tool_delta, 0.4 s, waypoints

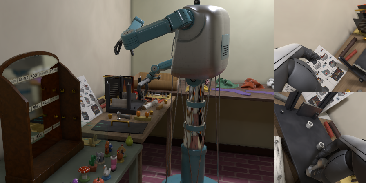R 45 557 2364, 0 100 0, -97 0 -24, 6, tips 15 34 124, 24 56 125, 7 54 125. L -82 205 2061, 0 100 0, 87 0 -49, 96, tips 15 12 123, 23 -106 124, 6 -106 125. Base. Camera 644, 0 22 98, 100 0 0

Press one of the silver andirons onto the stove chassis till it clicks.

R501500501500501501494t501506498i499496499m500498499 L500500500
